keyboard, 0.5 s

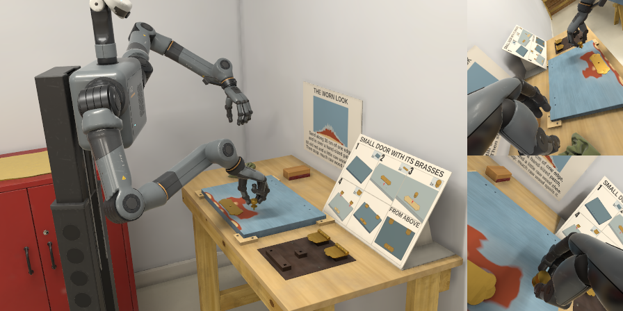R 28 707 1583, 2 100 0, 93 -1 37, 17, tips 16 31 123, 25 65 124, 6 64 124, -13 42 57. L -20 557 2032, -6 100 -5, -67 0 74, 41, tips 17 -18 123, 26 -75 125, 6 -75 125, -15 -75 121. Camera 803, -2 33 94, 100 5 0

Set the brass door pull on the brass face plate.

R> a53 f1 w87 x15 L> x1
